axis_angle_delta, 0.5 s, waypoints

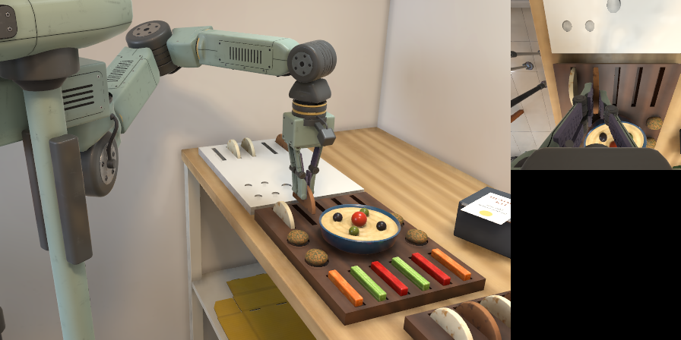R 581 -219 80, 0 1 -100, 85 -52 0, 8. Base. Camera -270 -729 517, 74 55 -38, 60 -80 2

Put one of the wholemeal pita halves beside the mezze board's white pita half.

position: -0.3 -0.3 -1.2; rotation: -0.91 0.41 0.10 0.3; gripper: 0.8
base: 0.0 0.0 0.0
